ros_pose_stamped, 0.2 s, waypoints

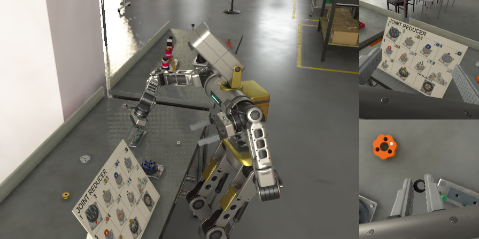R 477 -172 908, 45 0 -90, 0 -100 0, 18. L 341 358 1210, 95 -11 -29, -14 -98 -10, 110. Base. Camera 791 1441 1951, -29 -82 -50, -95 32 2
right_pose: {position: {x: 0.4773, y: -0.1723, z: 0.9083}, orientation: {x: -0.973, y: -0.002, z: -0.229, w: 0.000}}
right_gripper: {position: 0.0185}
left_pose: {position: {x: 0.3414, y: 0.3580, z: 1.2105}, orientation: {x: 0.799, y: -0.088, z: 0.595, w: 0.001}}
left_gripper: {position: 0.1100}
base: {forward: 0.0000, left: 0.0000, turn_left: 0.000}

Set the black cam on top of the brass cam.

right_pose: {position: {x: 0.4659, y: -0.1231, z: 0.9104}, orientation: {x: -0.971, y: 0.079, z: -0.224, w: -0.018}}
right_gripper: {position: 0.0128}
base: {forward: -0.0001, left: 0.0000, turn_left: 0.000}
